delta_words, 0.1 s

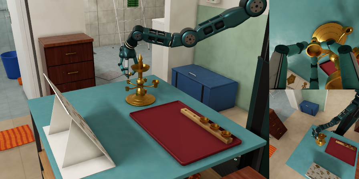R -42 536 1451, 0 100 -5, 81 -3 -58, 34, tips 0 -25 152, 22 13 152, -22 13 152. Base. Camera 677, 0 40 92, 100 1 0

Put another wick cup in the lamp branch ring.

R right 1 down 6 close 15t500525488i470481480m528484483
